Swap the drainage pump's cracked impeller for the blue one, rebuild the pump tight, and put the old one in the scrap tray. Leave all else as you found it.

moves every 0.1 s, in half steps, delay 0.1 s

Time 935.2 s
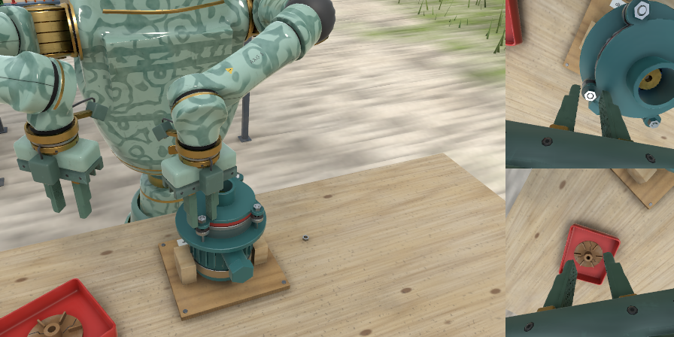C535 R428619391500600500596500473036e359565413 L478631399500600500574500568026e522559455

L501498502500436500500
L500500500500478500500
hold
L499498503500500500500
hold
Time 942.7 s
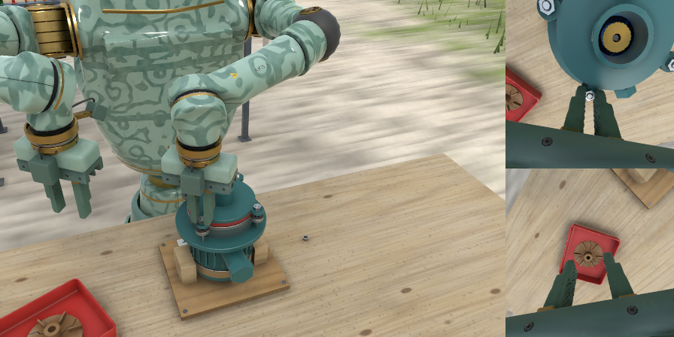C535 R428619391500600500596500473036e359564413 L478631399500600500594500466012e525567454

L501500502499608498500
L501500502499608498500
L501500502501610497500
L501500502501610497500
L501500502499608498500
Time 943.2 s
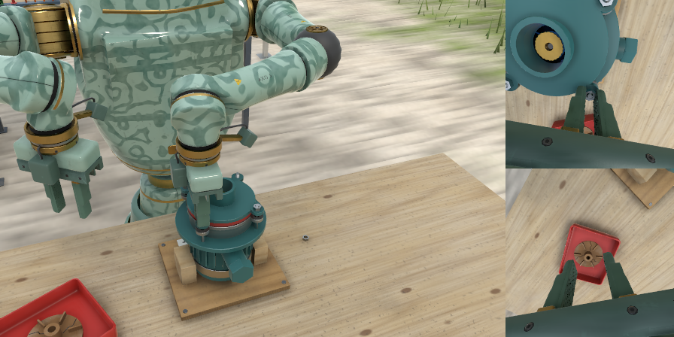C535 R428619391500600500596500473036e359564413 L478631399500600500519500402012e526575453

L501500502499608498500
L500500500499606498500
L500500500499610498500
L500500500500608500500
L500500500500608500500
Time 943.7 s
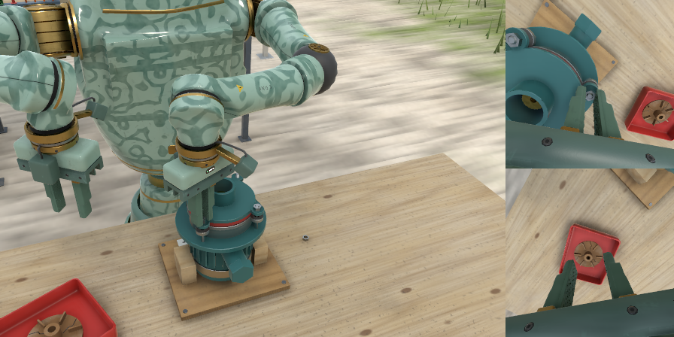C535 R428619391500600500596500473036e359564413 L478631400500600500425500433012e526583453

L500500500499608498500
L500500500499608498500
L500500500499608498500
L500500500499606498500
L500500500500606500500
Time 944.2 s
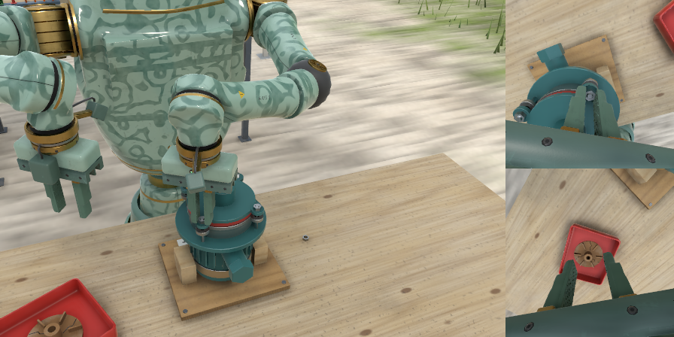C535 R428619391500600500596500473036e359564413 L478631400500600500405500530012e524591453

L500500500500608500500
L500500500499608498500
L500500500499600498500
L500500500499562498500e486520503
L500500500500524500500
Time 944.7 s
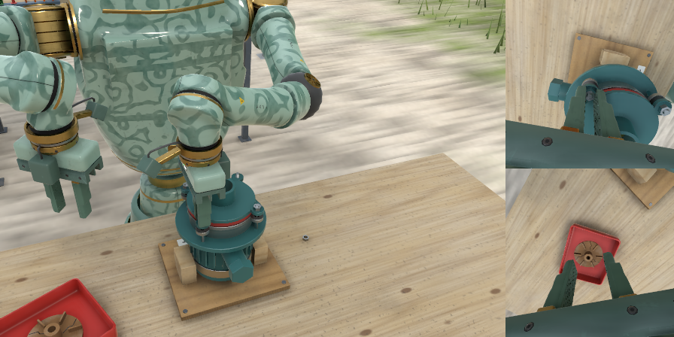C535 R428619391500600500596500473036e359564413 L478631399500600500469500595012e521597453

hold
hold
hold
L500500500500506500500
L500500500500538500500
L500500500499568498500
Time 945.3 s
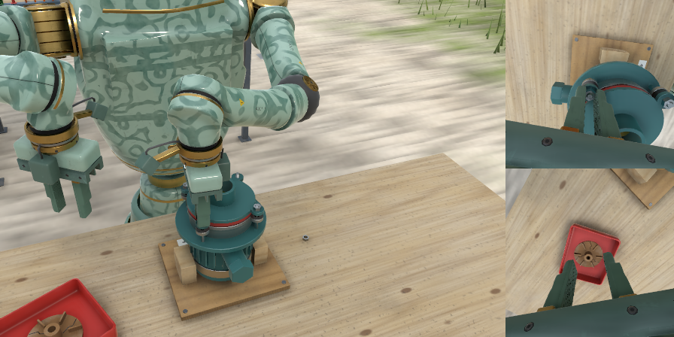C535 R428619391500600500596500473036e359564413 L478631399500600500475500597012e520599454

L500500500499550498500
L500500500498520501500
hold
hold
L501500502500502500513
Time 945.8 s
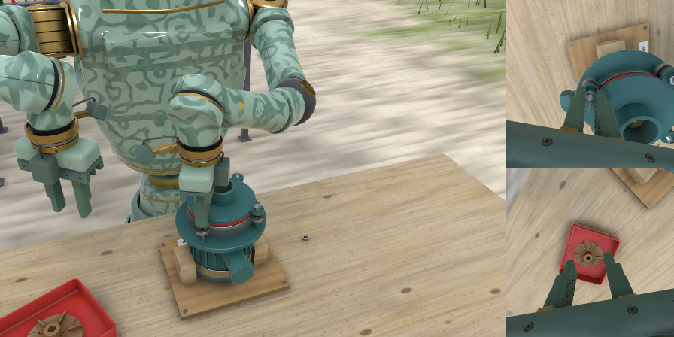C535 R428619391500600500596500474036e359564413 L478631399500600500507500600013e518601454

hold
L498500501
hold
L499494503
L503474503500496500500
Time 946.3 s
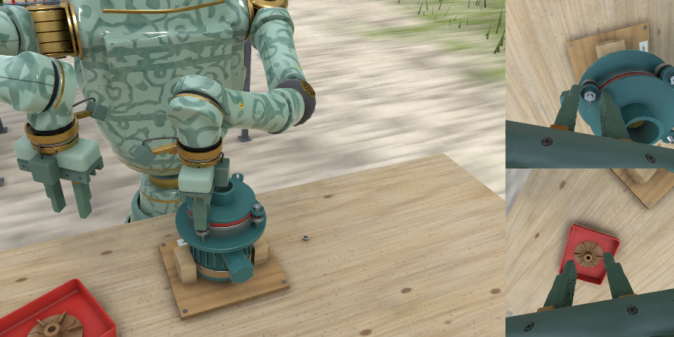C535 R428619391500600500596500473036e359564413 L478631399500600500508500600026e518601454

L511454507500488500500
L534454525500460500500
L559466544498428501500
L578482556498406501500
L586494562501396502500
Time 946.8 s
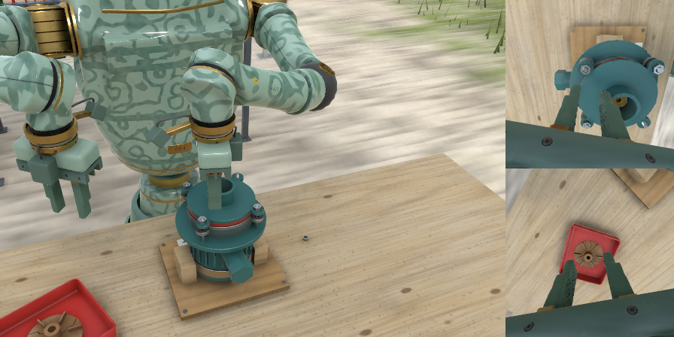C535 R427619391500600500596500473036e359564413 L483623403500600500486500599026e531591455

L587498564503392503500e605470555
L587500564501390504500
L587500564501392502500
L586502562503394501500
L579510558503394501500
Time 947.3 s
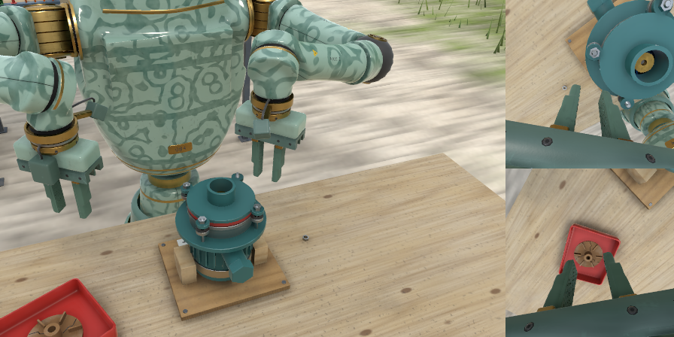C535 R428619391500600500596500473036e359564413 L508621422500600499406500534026e558582471

L572522552501390502500
L558540542501392502500
L548556535503392501500
L534572525502394499500
L523586518500394500500
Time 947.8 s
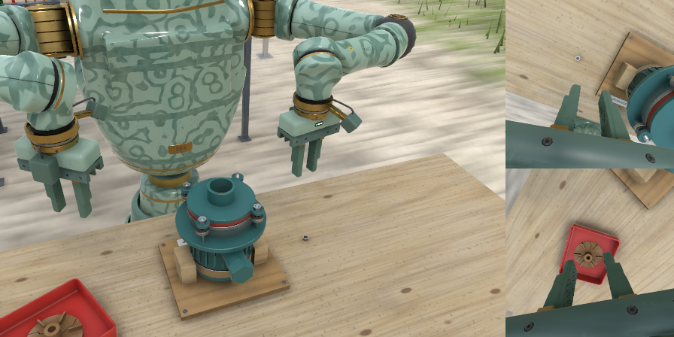C535 R428619391500600500596500473036e359564413 L525630435499600500422499437026e573579490

L515596512498394501500
L511600507498394501500
L510598505501400502500
L508590506501414502500
L504572505498442501500
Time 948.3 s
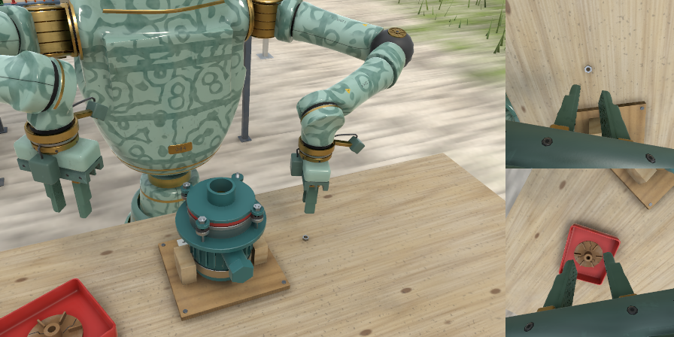C535 R428619391500600500596500473036e359564413 L530656438500600500510500400026e574589493

L501552504498470501500
L501528502
L500508500500498500500
hold
hold
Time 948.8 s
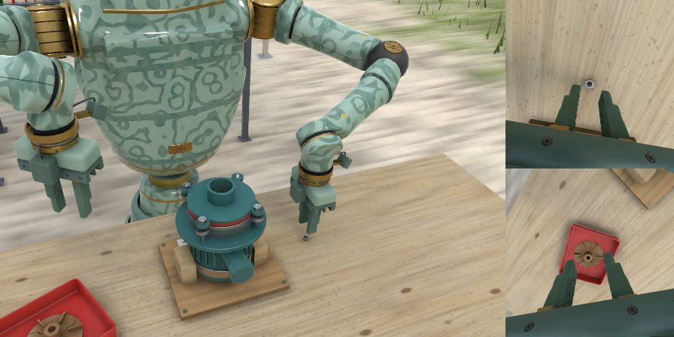C535 R428619391500600500596500473036e359564413 L530669438500600500538500408026e573595494

L498516501
L498534501
L501538502
L501532502
L500522500
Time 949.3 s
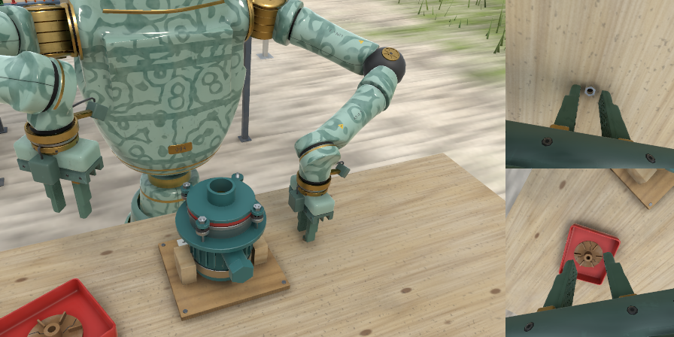C535 R428619391500600500596500473036e359564413 L530675438500600500538500408026e572598493

L500514500
L500506500
hold
hold
L500502500499502498474
hold
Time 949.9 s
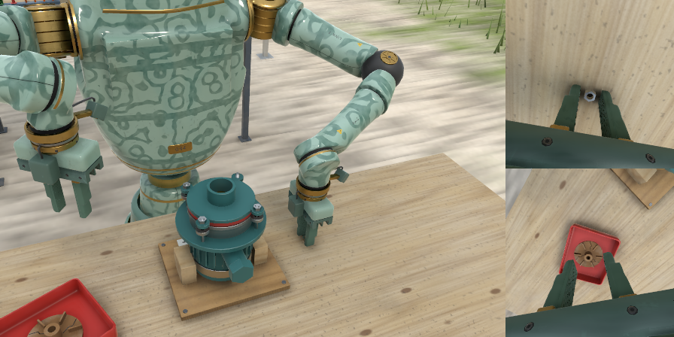C535 R428619391500600500596500473036e359564413 L530678438500600500538500408026e572600493

hold
L500502500
L501488502498498501500
L499462503
L498432501500490500500
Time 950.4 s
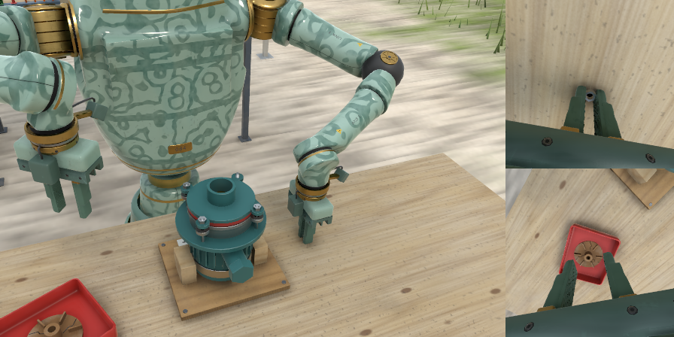C535 R428619391500600500596500473036e359565413 L530677438500600500538500407012e572600493

L496408501502474499500
L492392501501454502500
L489386499501432502500
L485382501501416502500
L481382500501406502500
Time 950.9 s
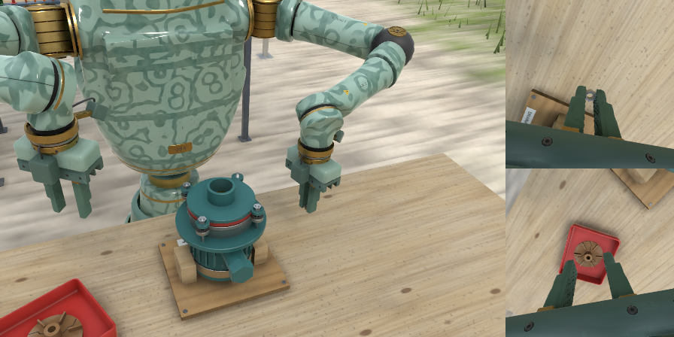C535 R428619391500600500596500473036e359564413 L529652438500600499567499426012e575585494

L470390498501400502500
L450404496503394501500
L428426493501394502500
L408448489501392502500
L396470486499398503500
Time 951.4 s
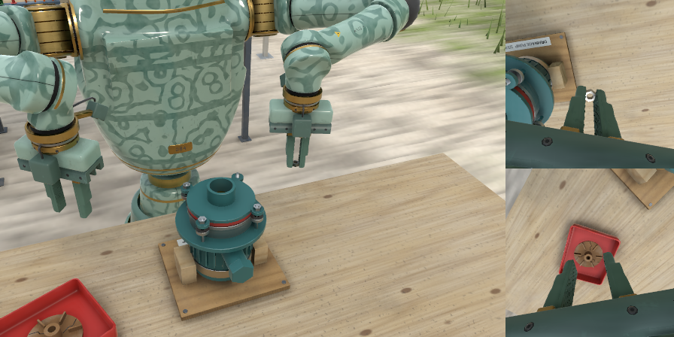C535 R428619391500600500596500473036e359564413 L518625437501600500599499511012e569561487

L396488486499410503500
L414500489499430503500
L439510493499450503500
L463512496499470503500
L487504498499488503500
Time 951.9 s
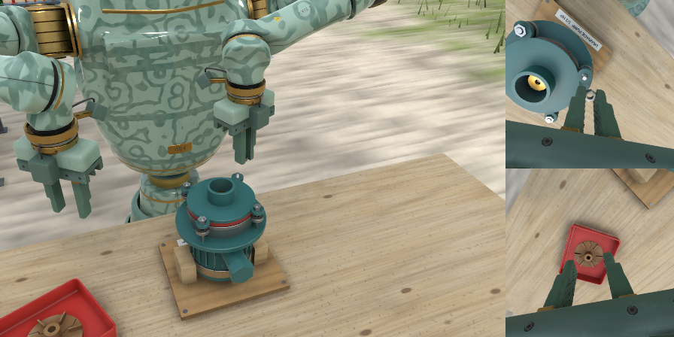C535 R428619391500600500596500473036e359564413 L494622433501600500565499576012e550547474

L498500501
hold
hold
L498516501
L500532500
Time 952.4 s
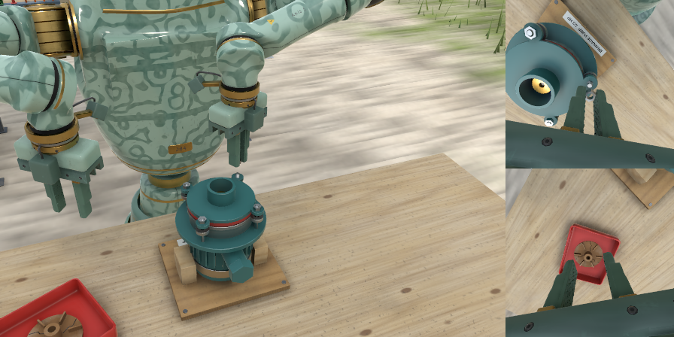C535 R428619391500600500596500474036e359564413 L492623433500600500561500579012e549547473

L500530500
L501520502
L501514502
L500510500500508500500
L498506501500548500500
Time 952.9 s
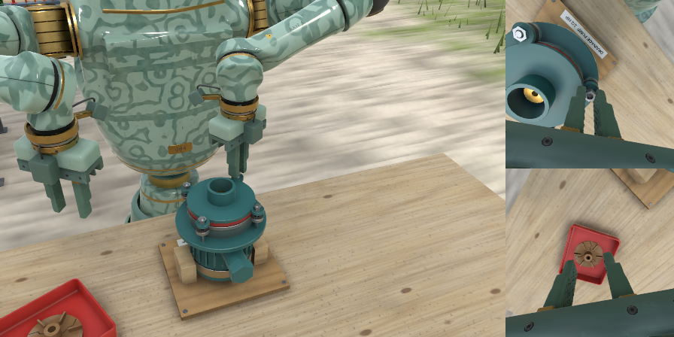C535 R428619391500600500596500473036e359564413 L492630433500600500561500579012e549551471

L498504501500592500500
L498504501500610500500
L498504501499614498500
L498504501501616497500
L498502501501618497500
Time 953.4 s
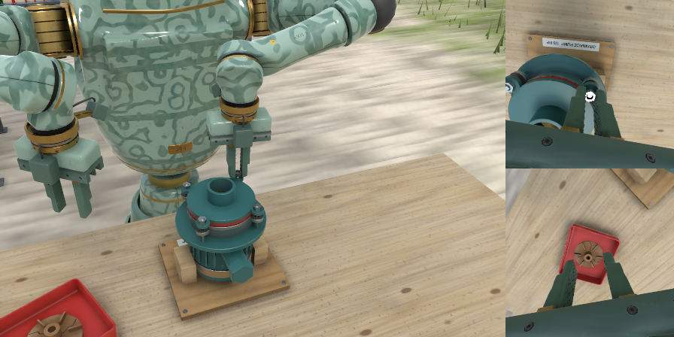C535 R428619391500600500596500473036e359564413 L492630432500600500599500514012e552559470

L499502503500616500500e511552496
L499502503500616500500
L501504502499618498500
L501504502499614498500
L500504500501614497500e501548496
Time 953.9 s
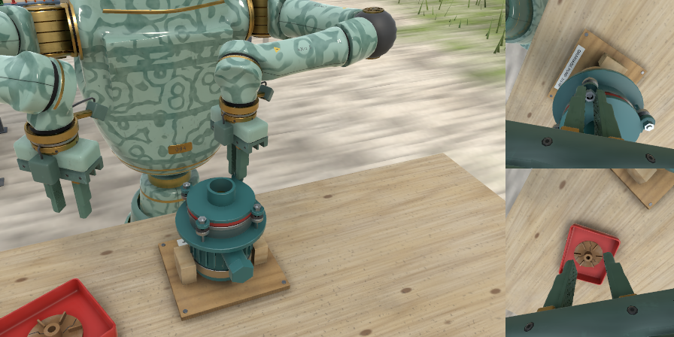C535 R428619391500600500596500473036e359564413 L492630433500600500557500418012e555571469

L500504500501618497500
L500504500499616498500
L500504500500616500500
L500504500500616500500e496550499
L500504500499614498500
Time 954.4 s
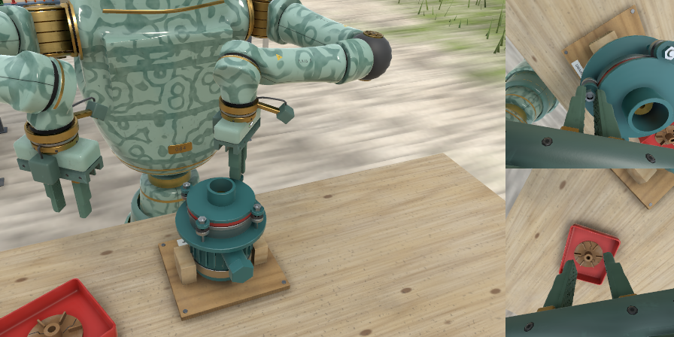C535 R428619391500600500596500473036e359564413 L492630433500600500453500412012e555583468

L500504500499614498500e489550499
L500504500499616498500
L500504500500616500500
L500504500500616500500
L500504500499616498500e494520500
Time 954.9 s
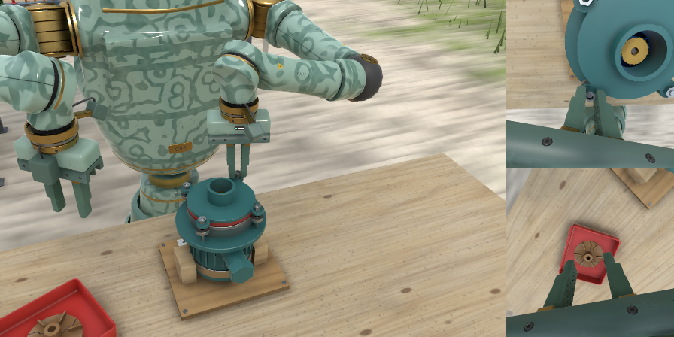C535 R428619391500600500596500473036e359564413 L492630433500600500400500500012e552594468

L500504500499618498500e500502500
L500504500499618498500e500500500
L498504501501608497500e500504500
L498504501502568499500
L498502501500526500500
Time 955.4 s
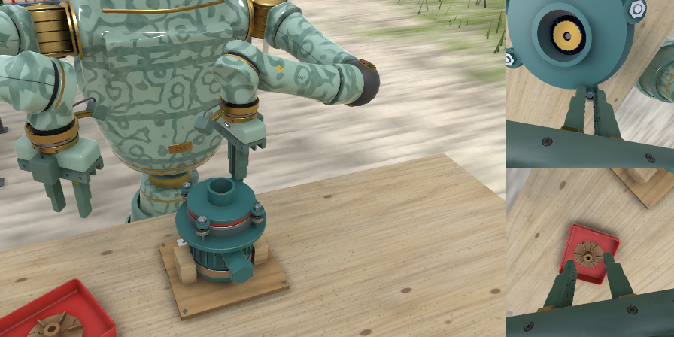C535 R428619391500600500596500474036e359564413 L492630433500600500452500588012e552596468

hold
hold
L498502501500500500514
hold
hold
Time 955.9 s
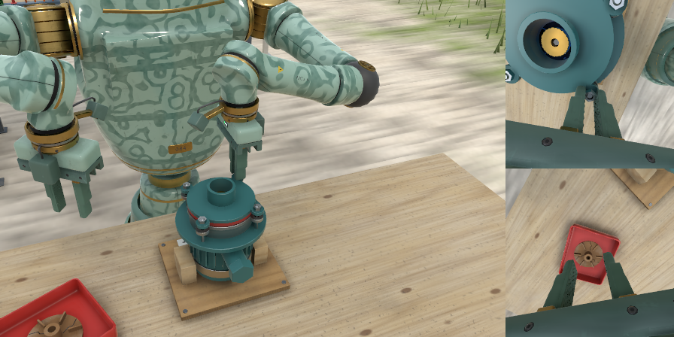C535 R428619391500600500596500473036e359564413 L492630433500600500462500592026e551597468

hold
L501498502500474500500
L501494502500428500500
L500492500498396501500
L500496500499386503500
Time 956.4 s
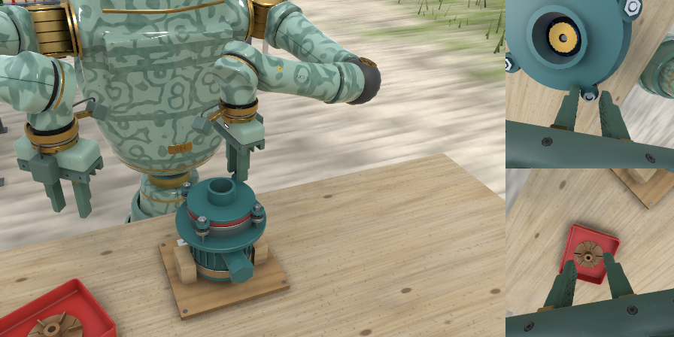C535 R428619391500600500596500473036e359564413 L492630433500600500440500580026e552593468

L501498502499386503500e509462503
L501498502501386502500
L500498500501386502500
L500498500500386500500
L501500502498388501500
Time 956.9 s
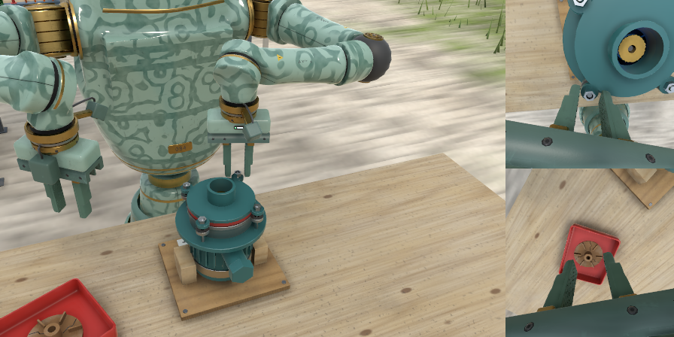C535 R428619391500600500596500473036e359564413 L492630433500600500400500494026e555581468

L500500500498386501500
L500498500501384502500e499462503
L498498501501386502500
L499498503499388503500
L501498502499388503500
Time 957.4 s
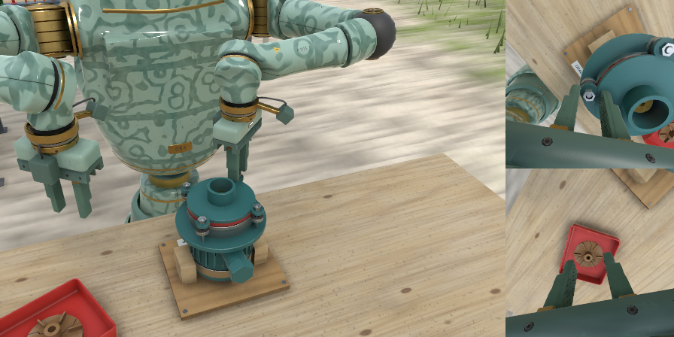C535 R428619391500600500596500473036e359564413 L492630432500600500469500405026e554570469

L501498502501386502500
L500498500501384502500
L498498501501386502500
L499498503501386502500
L501498502500386500500
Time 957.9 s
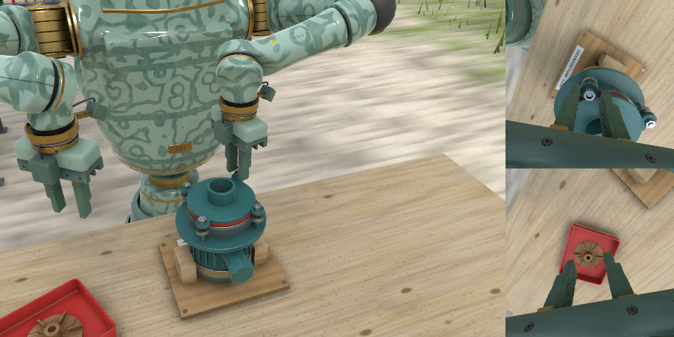C535 R428619391500600500596500473036e359564413 L492630432500600500570500429026e552558470

L500500500500386500500
L498500501499386503500
L500498500499386503500
L501498502501386502500
L501498502501386502500
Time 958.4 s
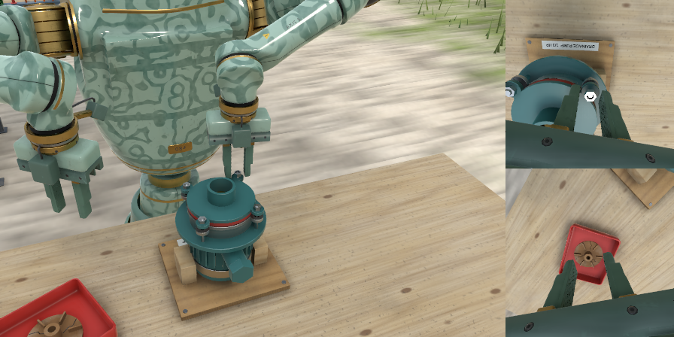C535 R428619391500600500596500473036e359564413 L492630432500600500596500529026e546546471

L500498500500414500500
L500498500500458500500
hold
L501500502
hold
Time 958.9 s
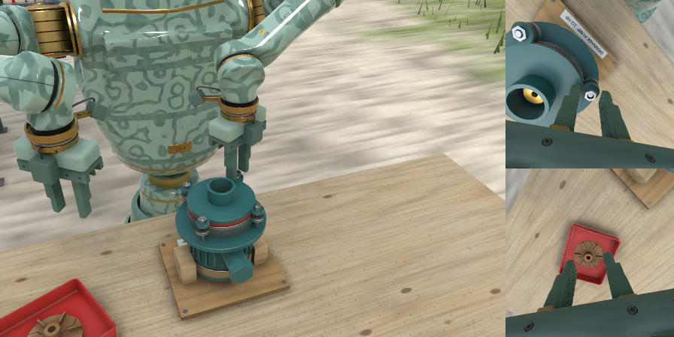C535 R428619391500600500596500473036e359564413 L492630432500600500560500580026e541539472

hold
L499500503500500500474
hold
hold
hold
L500498500500508500500
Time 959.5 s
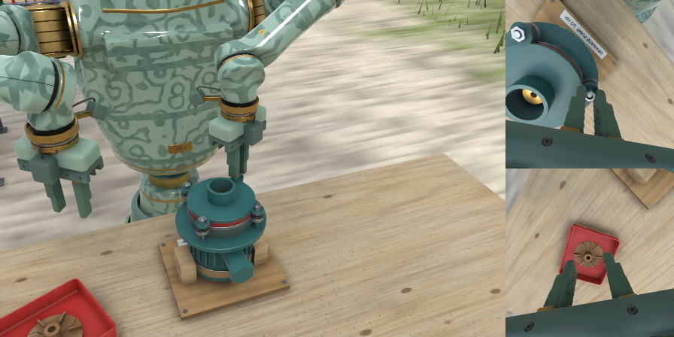C535 R428619391500600500596500473036e359564413 L492630433500600500561500579012e541539472

L500500500500548500500
L500500500499592498500
L500500500499610498500
L500500500500612500500
L500500500500614500500
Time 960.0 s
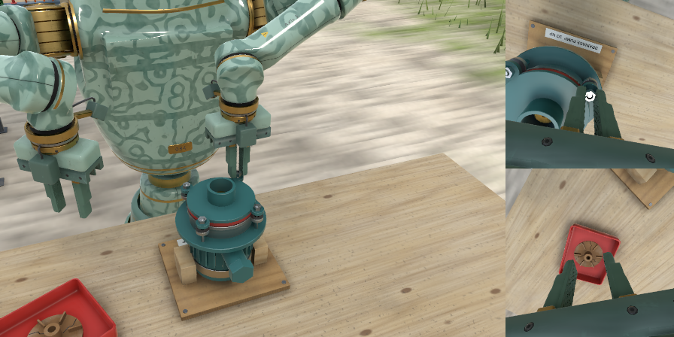C535 R428619391500600500596500473036e359564413 L492630433500600500594500533012e546545471

L498500501499616498500
L498500501499614498500
L498500501499614498500
L498500501499614498500
L498500501499614498500
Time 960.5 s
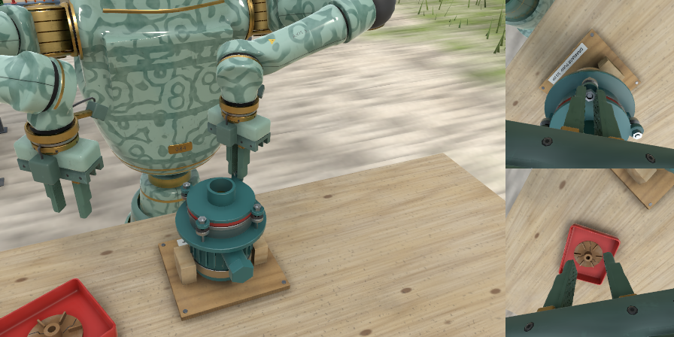C535 R428619391500600500596500473036e359564413 L492630433500600500573500432012e552558470

L498500501499612498500
L498500501499616498500
L498500501499616498500
L498500501499614498500
L499500503500614500500
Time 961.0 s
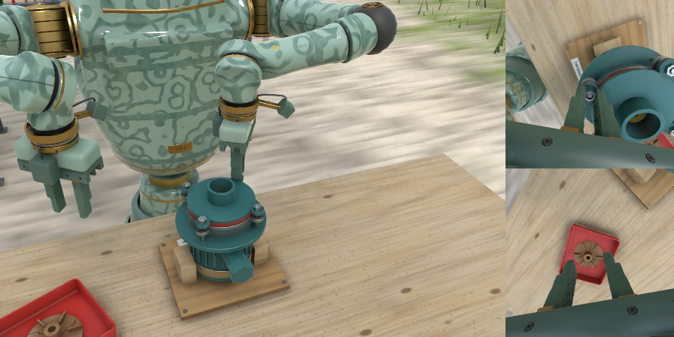C535 R428619391500600500596500473036e359564413 L492630433500600500473500404012e554569469

L499500503502612499500e501548496
L499500503501614497500
L499500503499614498500
L499500503500612500500
L499500503500614500500
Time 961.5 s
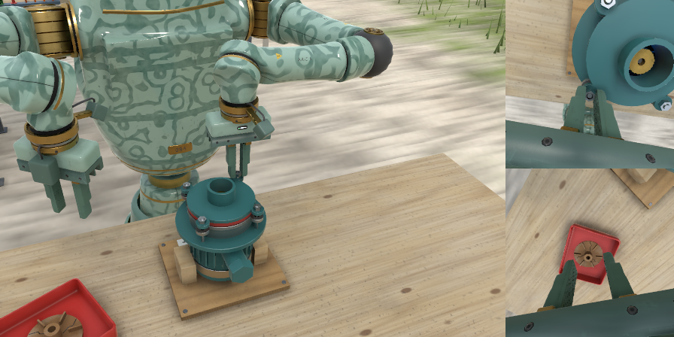C535 R428619391500600500596500473036e359565413 L492630433500600500405500469012e555581468

L499500503500614500500e491546499
L499500503501616497500
L501500502501616497500
L501500502500606500500e487542500
L501500502500566500500
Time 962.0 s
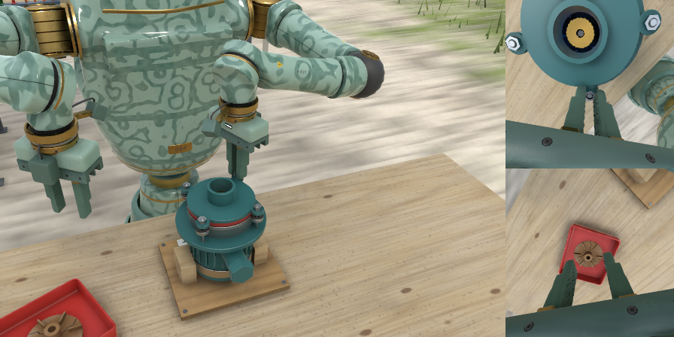C535 R428619391500600500596500473036e359564413 L492630432500600500437500577012e553592468

L501500502500522500500
hold
hold
L501500502500498500514
hold
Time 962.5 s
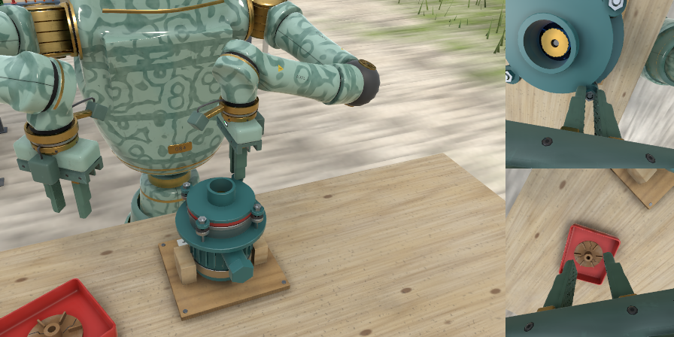C535 R428619391500600500596500473036e359564413 L492630432500600500462500593012e552596468

hold
hold
L498498501500474500500
L498498501500428500500
L500498500500398500500e510464499
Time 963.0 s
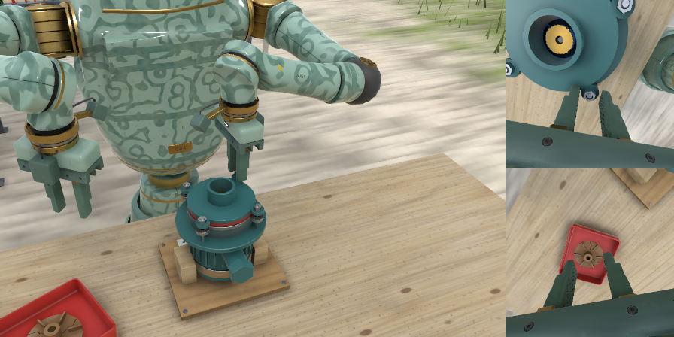C535 R428619391500600500596500474036e359564413 L492630433500600500454500589026e552595468

L500498500499386503500
L500500500499386503500
L501498502501386502500
L499498503501386502500
L498498501498386501500e503462501
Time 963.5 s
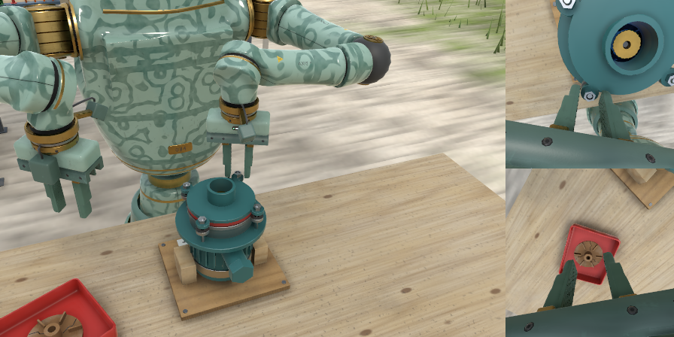C535 R428619391500600500596500473036e359565413 L492630433500600500400500494026e555584468

L500498500498388501500
L501498502501388502500
L501498502501386502500
L500498500501384502500
L498498501499386503500
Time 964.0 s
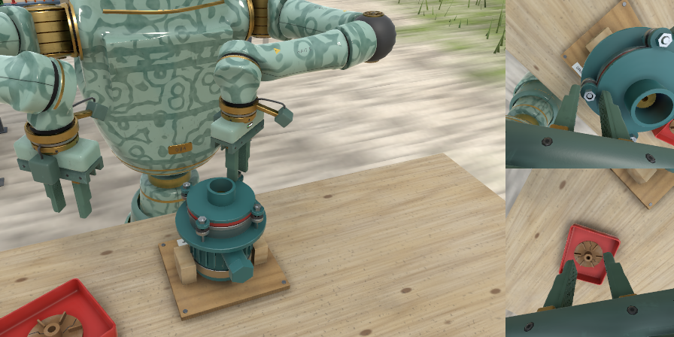C535 R428619391500600500596500473036e359565413 L492630433500600500459500409026e555572469

L501498502500388500500
L501500502501386502500
L498500501499384503500
L499498503501386502500
L501498502501386502500
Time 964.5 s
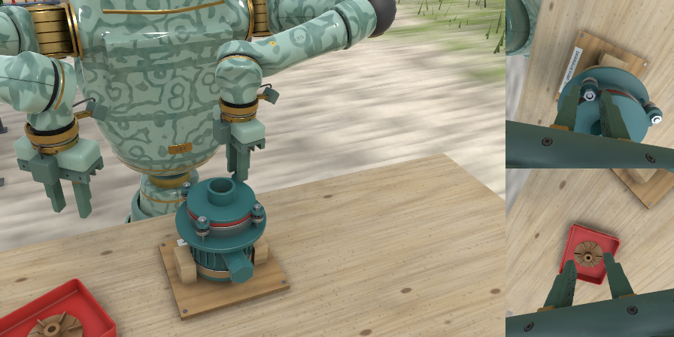C535 R428619391500600500596500473036e359565413 L492630432500600500562500422026e552560470

L500498500500386500500
L500498500501386502500
L501498502499386503500
L501498502498388501500
L499498503501388502500
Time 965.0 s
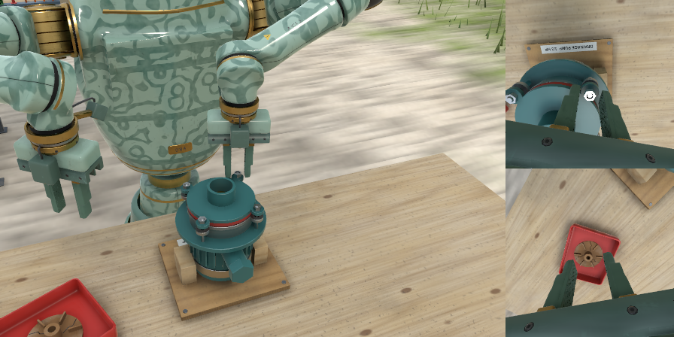C535 R428619391500600500596500473036e359565413 L492630433500600500598500519026e547548471

L498498501501386502500
L500500500500414500500
L500500500498460501500
hold
L501498502
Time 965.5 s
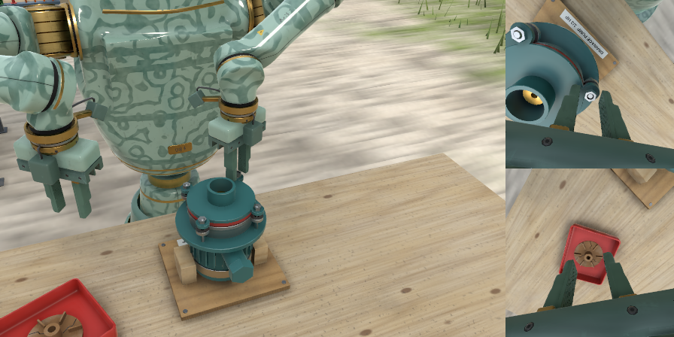C535 R428619391500600500596500473036e359565413 L492630432500600500561500580026e540539472

hold
L499498503500500500474
hold
L500500500502526499500
L500500500502572499500
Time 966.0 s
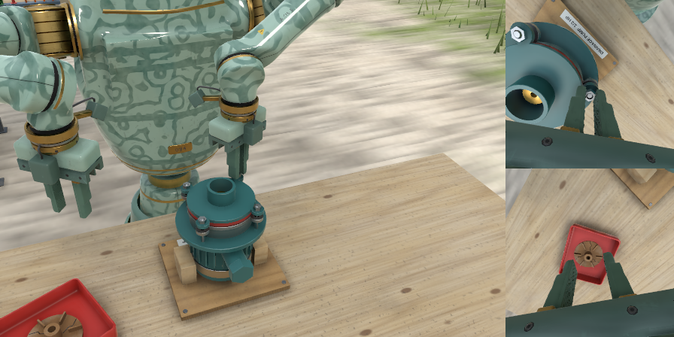C535 R428619391500600500596500473036e359565413 L492630433500600500563500578012e541538473

L500500500500604500500
L500500500499614498500
L500500500499616498500
L500500500500616500500
L500500500500614500500
